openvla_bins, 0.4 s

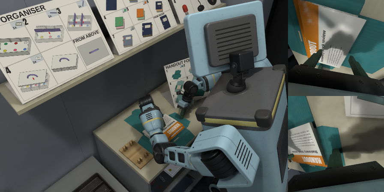R 243 135 1466, -19 89 42, 68 -18 71, 0. L 87 159 1398, 35 60 72, -69 -35 63, 85. Base. Camera 1063, -6 -77 -63

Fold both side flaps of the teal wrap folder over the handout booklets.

128 128 128 128 128 128 2 128 138 137 120 139 114 197 128 128 128
